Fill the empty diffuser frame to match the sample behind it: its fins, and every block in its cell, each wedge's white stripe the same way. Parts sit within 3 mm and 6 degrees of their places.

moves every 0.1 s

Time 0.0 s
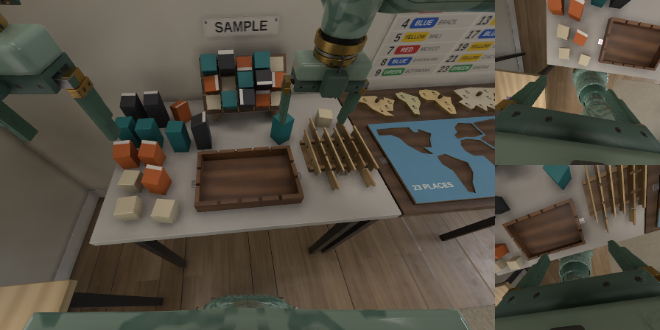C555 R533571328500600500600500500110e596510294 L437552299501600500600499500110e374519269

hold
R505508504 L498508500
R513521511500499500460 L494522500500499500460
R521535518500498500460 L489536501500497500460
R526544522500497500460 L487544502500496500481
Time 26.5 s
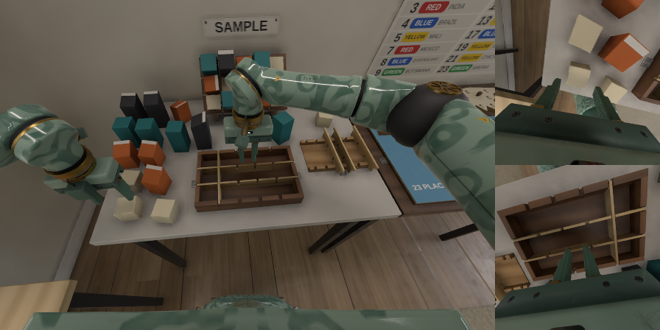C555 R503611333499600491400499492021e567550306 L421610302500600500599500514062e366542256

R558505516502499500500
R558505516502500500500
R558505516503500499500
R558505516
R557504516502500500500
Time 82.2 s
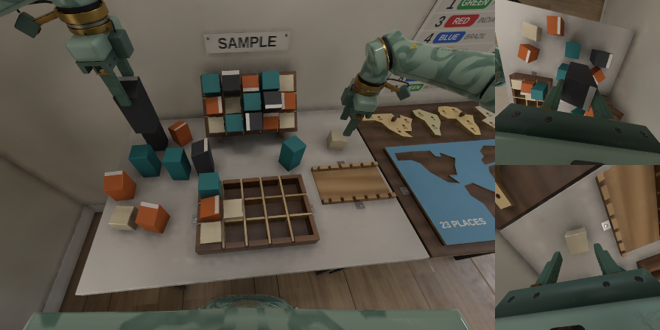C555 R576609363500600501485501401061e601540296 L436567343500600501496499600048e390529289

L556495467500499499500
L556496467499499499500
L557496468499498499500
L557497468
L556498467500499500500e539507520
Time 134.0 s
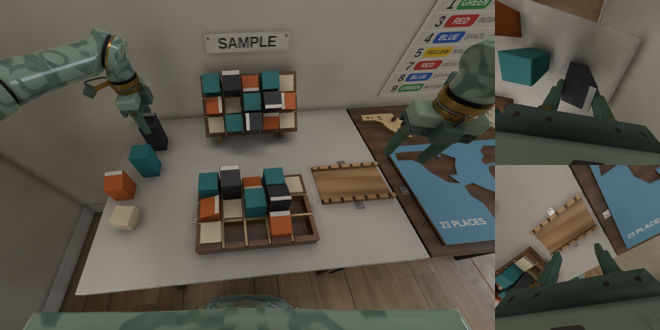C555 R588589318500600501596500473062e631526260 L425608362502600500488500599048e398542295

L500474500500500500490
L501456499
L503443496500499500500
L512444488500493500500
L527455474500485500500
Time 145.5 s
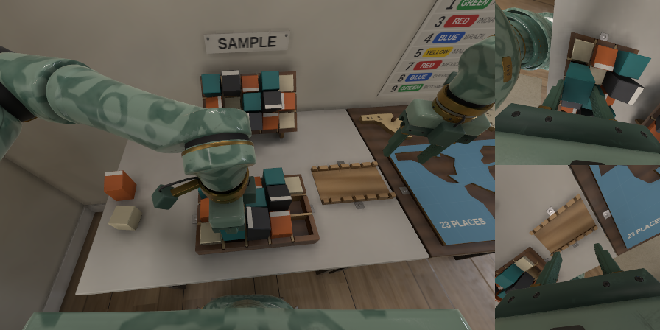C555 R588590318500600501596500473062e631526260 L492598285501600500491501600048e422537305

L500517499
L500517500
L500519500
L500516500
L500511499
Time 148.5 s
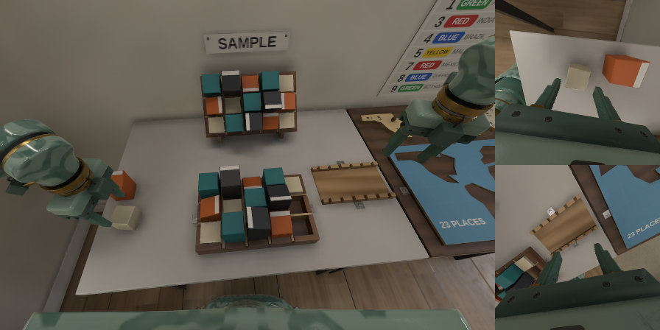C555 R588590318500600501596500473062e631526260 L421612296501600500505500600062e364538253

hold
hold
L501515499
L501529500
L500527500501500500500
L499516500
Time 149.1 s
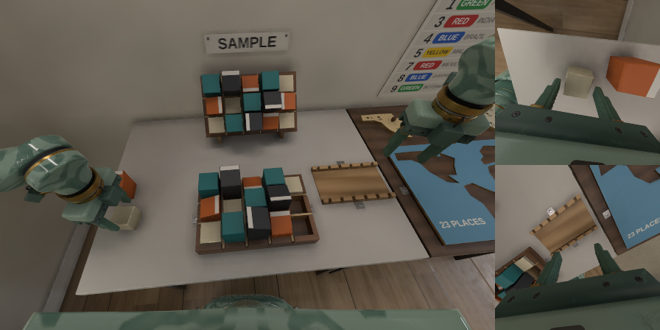C555 R588590318500600501596500473062e631526260 L421621296501600500505500600062e365541255

L500507499
hold
R500500500 L500500500
hold
hold
hold
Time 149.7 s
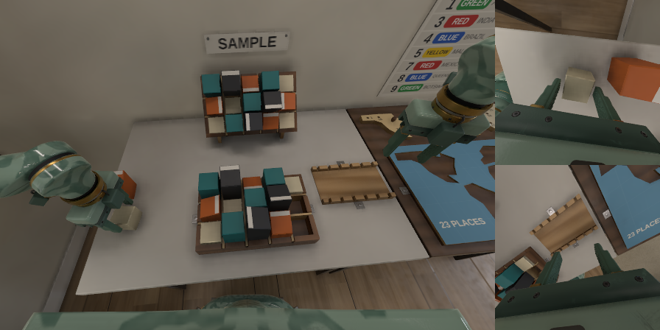C555 R588590319500600501596500473062e631526261 L421623296501600500505500600062e365542256

L500499500500500500460
L500499500500500500460
L500499499500500500460
L500500499500500500490
L500490500500500500490
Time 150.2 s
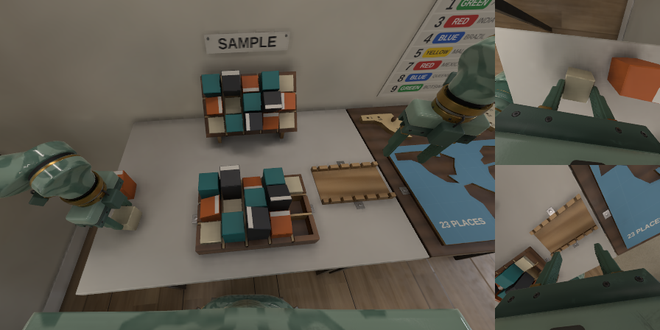C555 R588590319500600501596500473062e631526261 L421623296501600500505500600048e365542256

L500473500500500500490
L508460499
L522453498500499500500
L538457498e512483530
L551467497499498500500
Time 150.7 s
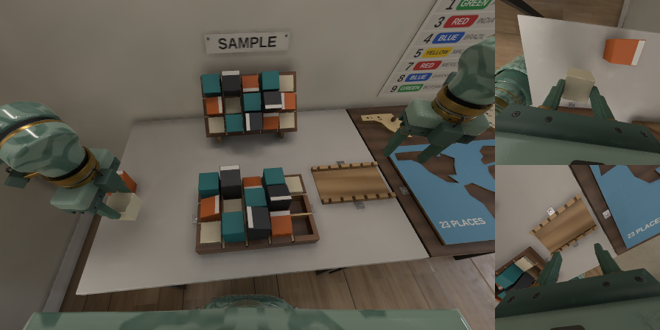C555 R588590319500600501596500473062e631526261 L429603296501600501504499600048e367536259

L559476496499498500500
L562482495499498500500
L563485495500498500500
L564486496500498499500
L565485496500498499500
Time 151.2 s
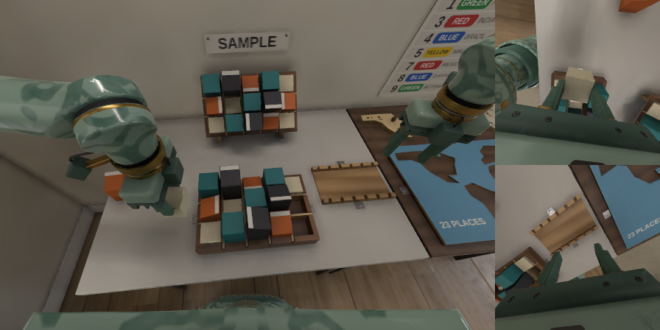C555 R588590319500600501596500473062e631526261 L461593293499600500500500600048e389531289

L565485496500498499500
L564485495500498499500
L564485495500498499500
L564485495500498499500
L565485495500498499500
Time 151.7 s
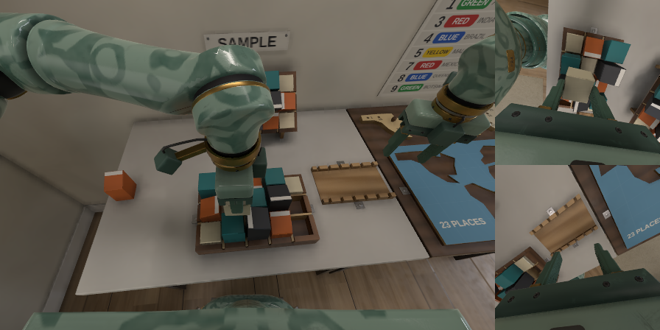C555 R588590319500600501596500473062e631526261 L495585291499600499496501600048e424528305

L565486496500498499500
L565488496500498499500
L562497495501498498500
L558511495501498498500
L543531497500498499500
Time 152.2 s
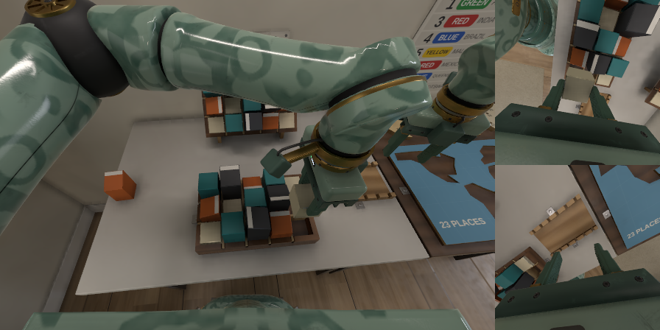C555 R588590319500600501596500473062e631526261 L530585288500600499492501600048e456526304

L521550499
L505555499
L500548499
L500533499
L501518499
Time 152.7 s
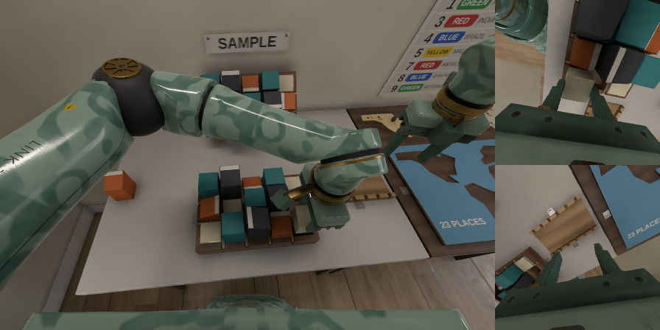C555 R588590318500600501596500473062e631526260 L533608288500600499491501600048e462541303

hold
L500501499
hold
hold
hold
L499504500e498507500
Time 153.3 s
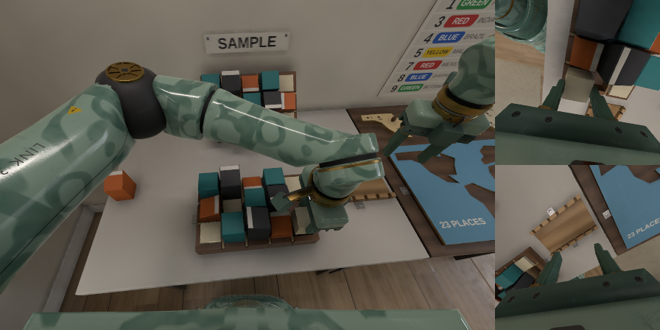C555 R588590319500600501596500473062e631526260 L534609288500600499491501600048e463542303

L498509500
L499513499
L500514499
L500517499
L500519500
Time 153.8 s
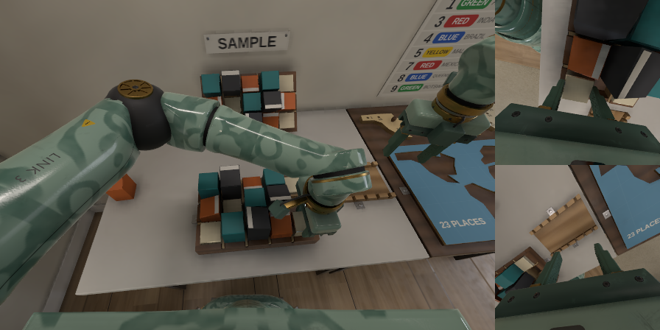C555 R588590319500600501596500473062e631526261 L533617288500600499491501600048e463547303

L499517500
L500511500
hold
L500501499
hold
hold
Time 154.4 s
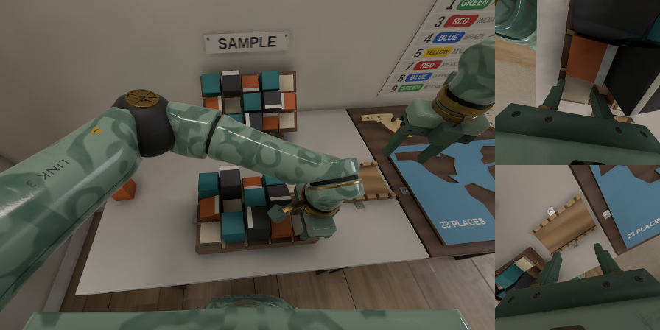C555 R588590319500600501596500473062e631526261 L533621288501600499491501600048e463550302

L499501500500500500514
hold
hold
hold
L500491499
L500474499
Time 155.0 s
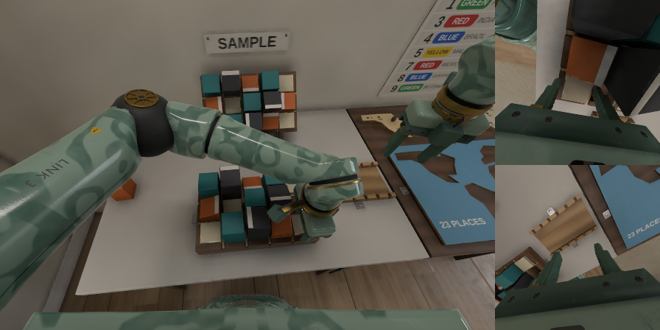C555 R588590318500600501596500473062e631526260 L533620288501600499491501600062e463549302

L499456500
L499444500
L489443502500504500500
L473450505500510500500
L456464509500515500500e455477508
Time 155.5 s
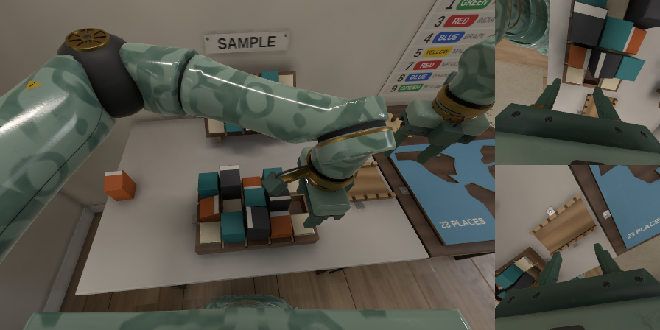C555 R588590319500600501596501473062e631526261 L528594289501600500498500600062e456532305

L444480512500519501500
L438494514499522501500
L437503514499523501500
L437507513500522501500
L437509513500522501500
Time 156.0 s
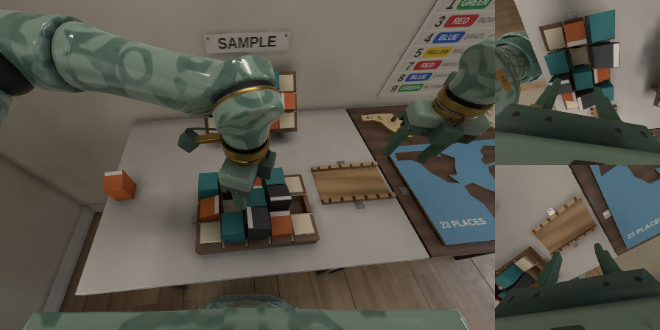C555 R588590318500600501596501473062e631526260 L496590297501600500536499593062e424526305

L438510514500522501500
L437511514499522501500
L437511513499522501500
L437511513500522501500
L438511513500522501500
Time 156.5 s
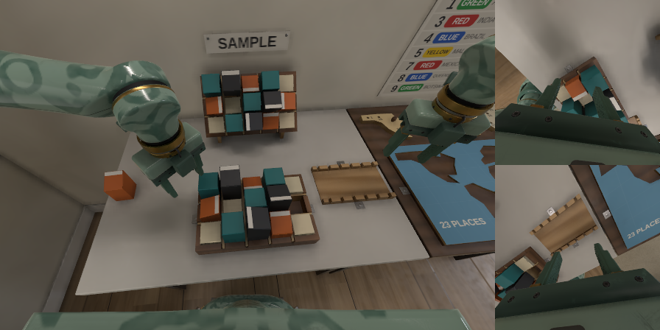C555 R588589318500600501596501473062e631526260 L464596305501600500570499572062e393525291

L437511514500522501500
L438511514500522501500
L437511513500522501500
L437511513500522501500
L437511514500522501500
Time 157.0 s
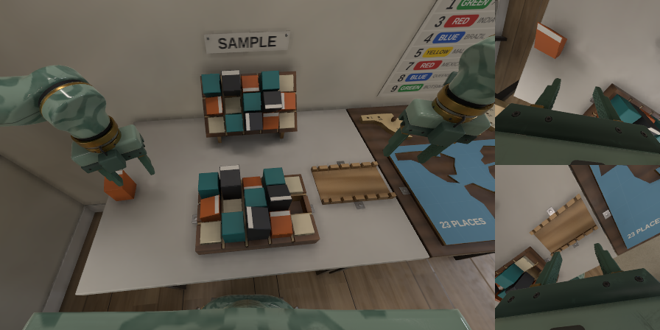C555 R588589318500600501596501473062e631526260 L434601312502600500591499542062e373527271

L444512512500520501500
L455514509500516501500
L471513506501510501500
L486509503
L496504501500501501500
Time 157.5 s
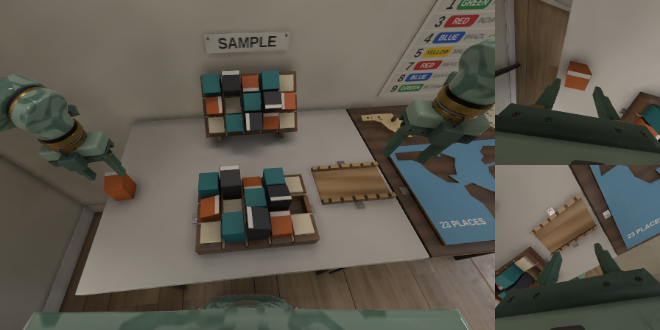C555 R588589318500600501596500473062e631526260 L411608317501600501599499515062e368530262

hold
hold
L500500499
hold
hold
L500515500
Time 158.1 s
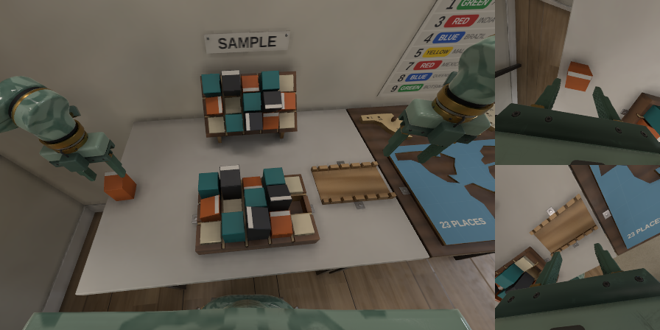C555 R588589319500600501596500473062e631526260 L411609318501600500599499515062e368530262

L500529500
L500527500
L500516499
L500507499
hold
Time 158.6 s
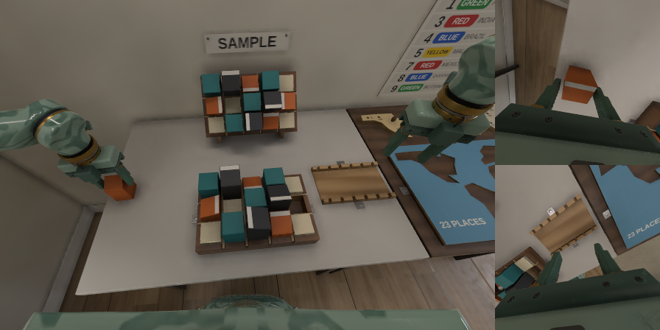C555 R588589319500600501596500473062e631526261 L411619318501600500599499515062e370534265

hold
hold
L500499499500501500460
L500499499500501500460
L500500500500500500460
L500500500500500500490
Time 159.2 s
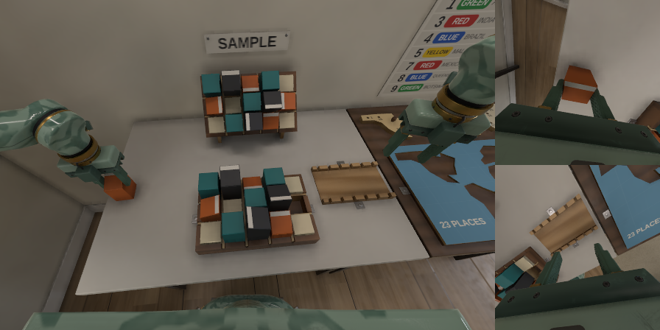C555 R588589319500600501596500473062e631526261 L411619318501600500599499514048e370534265

L500491500500500500490
L500475500500500500490
L505460499501498500500
L512451497500496500500
L526455496499491500500e504481505
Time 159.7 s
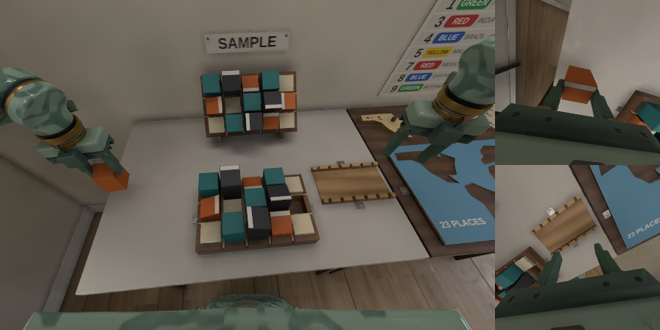C555 R588589319500600501596500473062e631526261 L413604317501600501599499517048e368530262

L543468495499485500500e513481520
L554479494500481500500
L559484493500479500500
L560485492500478499500
L559486492500479499500
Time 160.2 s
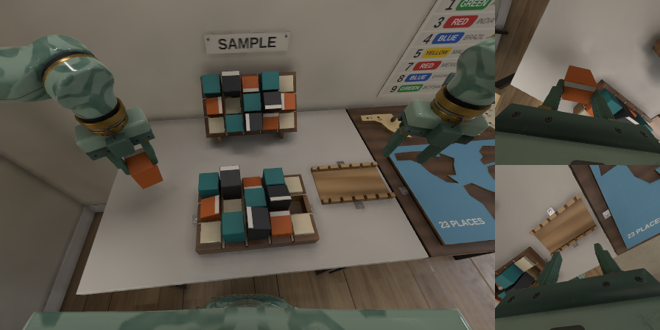C555 R588590319500600501596500473062e631526261 L440593314500600500587500549048e379523277

L560486492500479499500
L560486493500479499500
L560485493500479499500
L559485492500479499500
L559485493500479499500
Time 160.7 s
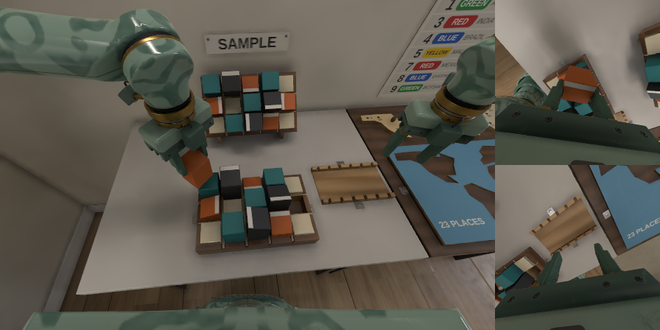C555 R588590319500600501596500473062e631526261 L475584309500600500559500581048e401520295

L560486493500478499500
L560486492500478499500
L560486492501479499500
L560486493501479499500
L560485493501479499500
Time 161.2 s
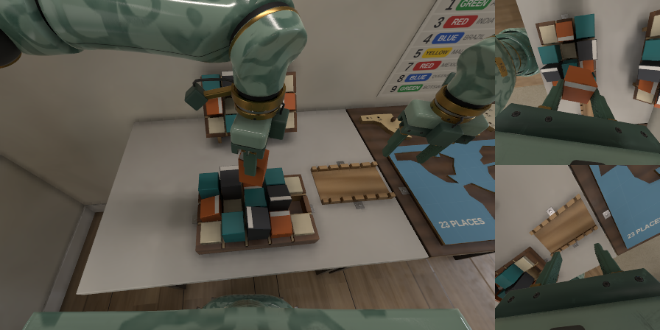C555 R588590319500600501596500473062e631526261 L507577305500600499523501597048e431518304

L560486493500479499500
L560489492500479499500
L551504493501482499500
L534528496501488499500
L517548498500494499500
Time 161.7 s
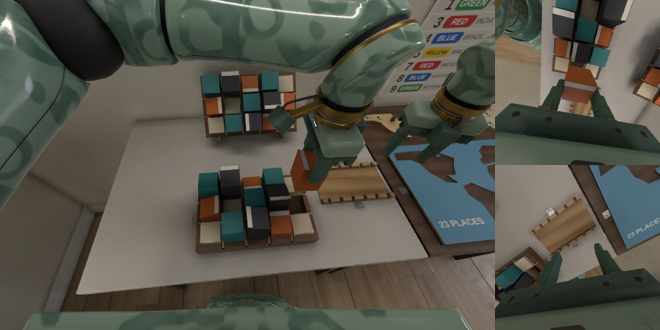C555 R588590319500600501596500473062e630526261 L531582302500600499493501600048e457520303

L506557500500497499500
L501555500
L500546500
L500531499
L500516499
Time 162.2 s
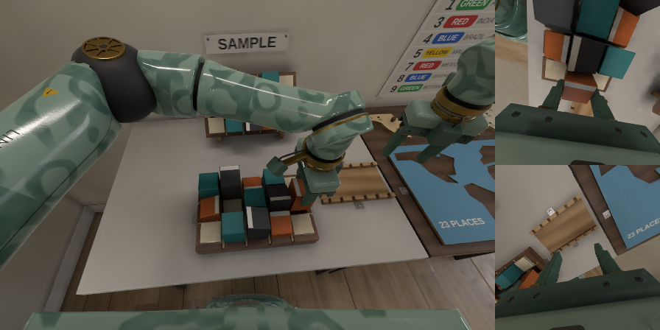C555 R588590319500600501596500473062e631526261 L532605302500600499491501600048e460535304

L500506500
hold
hold
hold
L499504499
L499509500
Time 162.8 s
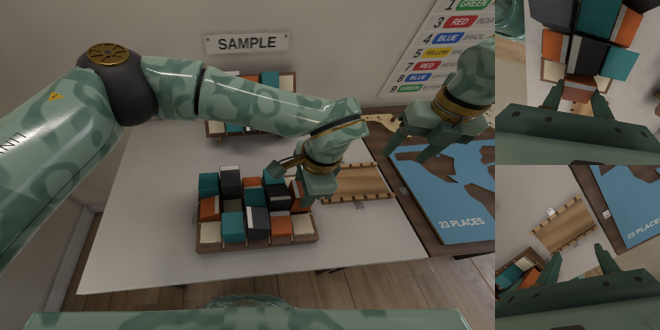C555 R588590319500600501596500473062e631526261 L532607302501600499491501600048e460537304

L500512500
L500514499
L500517499
L499519500
L499517500
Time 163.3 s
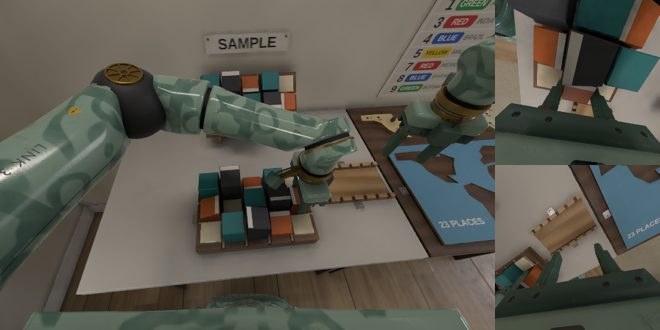C555 R588590319500600501596500473062e631526261 L532616302501600499491501600048e461542304

L500511500
L500504499
L500501499
hold
hold
L500500500500500500514
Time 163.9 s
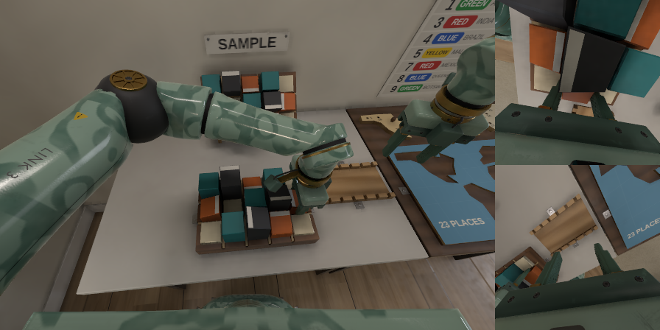C555 R588590319500600501596500473062e631526261 L532618302501600499491501600048e461544303

hold
hold
hold
L500490499
L500474499
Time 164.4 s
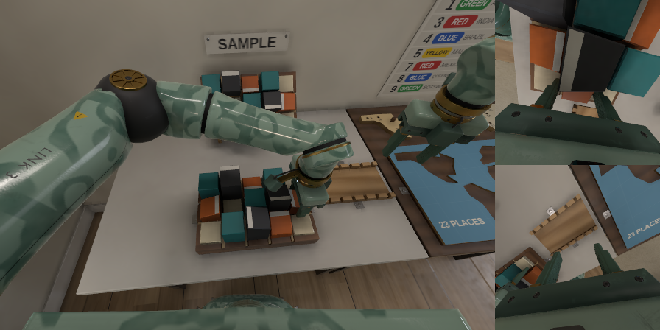C555 R588590319500600501596500473062e631526261 L532617302501600499491501600062e461543303

L498457500
L495445500
L483445501
L466455503
L450468505e451480505
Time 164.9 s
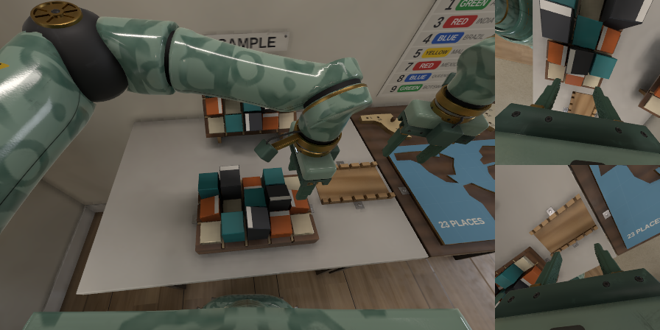C555 R588590319500600501596501473062e630526261 L525592303501600500491501600062e452527305

L441481506e442489503
L437491506e438495499
L437498506e439498494
L436501506e439497488
L436503505
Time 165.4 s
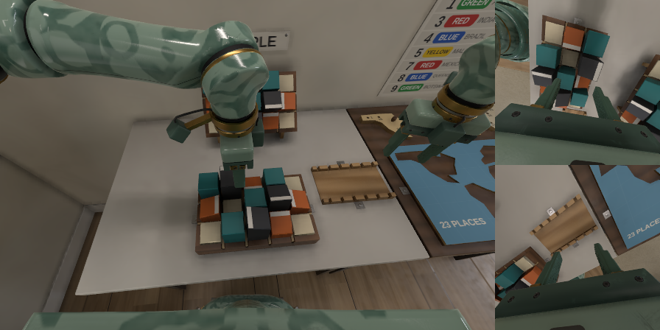C555 R588589318500600501596501473062e631526260 L496586306502600500491500600062e419523303

L436504505
L435505506
L435504507
L435504506
L441504505
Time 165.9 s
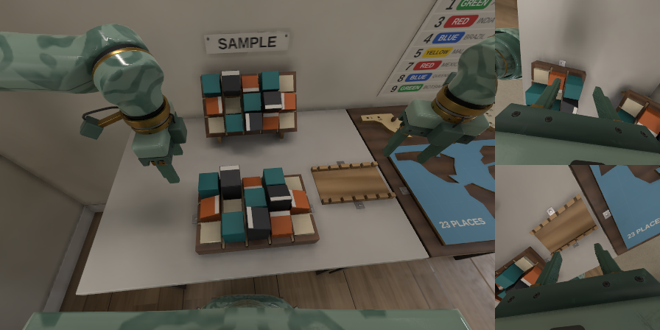C555 R588590319500600501596501473062e631526261 L458589311501600500491500600062e389524288

L452504504
L468503503
L485501501
hold
hold
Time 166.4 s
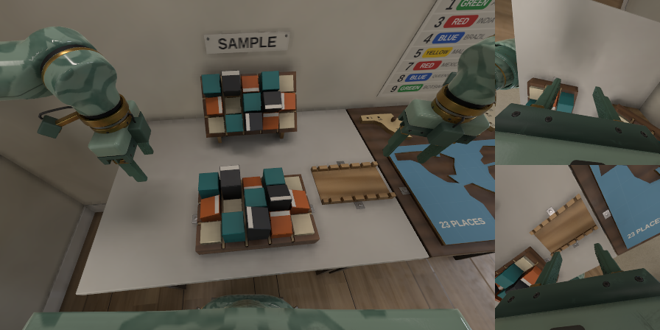C555 R588590319500600501596500473062e631526261 L444590312501600500491500600062e380525279

hold
hold
hold
hold
hold
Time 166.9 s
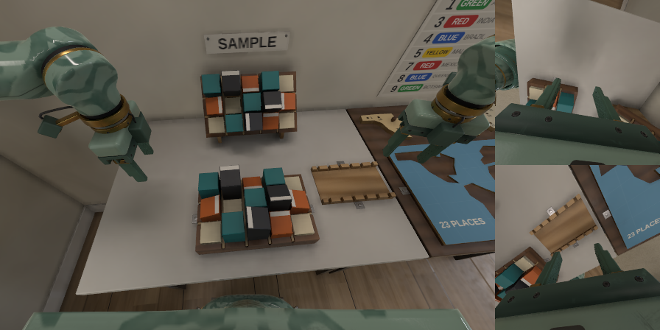C555 R588590319500600501596500473062e631526261 L444590312501600500491500600062e380525279

hold
hold
hold
hold
hold
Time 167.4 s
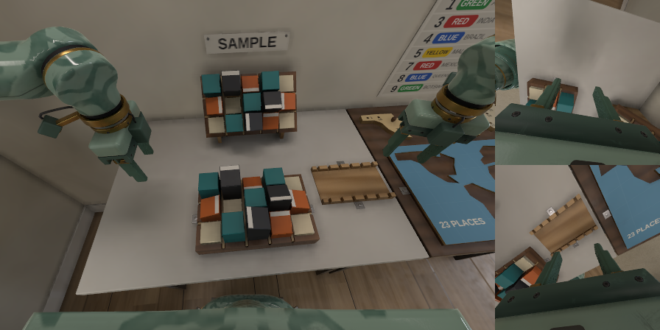C555 R588590319500600501596500473062e631526261 L444590312501600500491500600062e380525279

done
